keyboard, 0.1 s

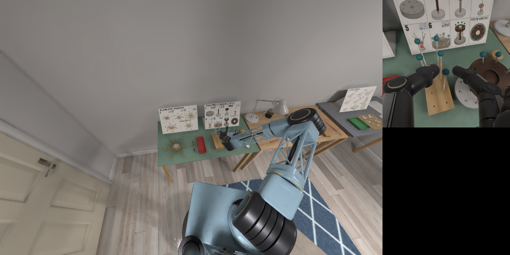R 316 1005 710, 11 59 80, 99 0 -13, 23, tips 0 -25 176, 30 124 157, 0 22 178, -30 124 157. Base. Camera 2012, 0 79 61, 100 0 0

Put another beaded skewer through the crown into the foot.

> f1 x2 index 0 1 0 middle 0 2 0 ring 0 1 0
